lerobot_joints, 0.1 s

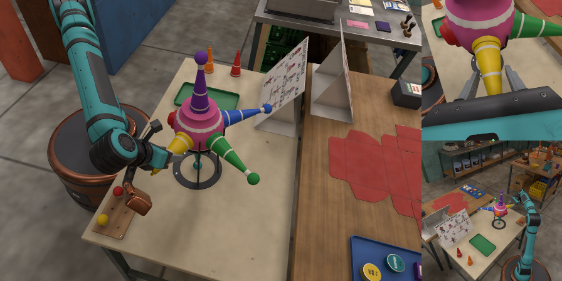R joints 85 11 92 42 96 52, 264 -631 259, 63 33 -70, 59 -79 17, 57. Base. Camera 179 -1126 928, 25 59 -77, 94 -33 6
{"j1.pos": 85.0, "j2.pos": 11.1, "j3.pos": 91.5, "j4.pos": 41.6, "j5.pos": 96.3, "j6.pos": 51.6, "grip.pos": 52, "forward.pos": 0.0, "left.pos": 0.0, "turn_left.pos": 0.0}

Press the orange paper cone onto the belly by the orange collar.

{"j1.pos": 86.0, "j2.pos": 13.0, "j3.pos": 84.3, "j4.pos": 41.1, "j5.pos": 101.2, "j6.pos": 54.6, "grip.pos": 55, "forward.pos": 0.0, "left.pos": 0.0, "turn_left.pos": 0.0}
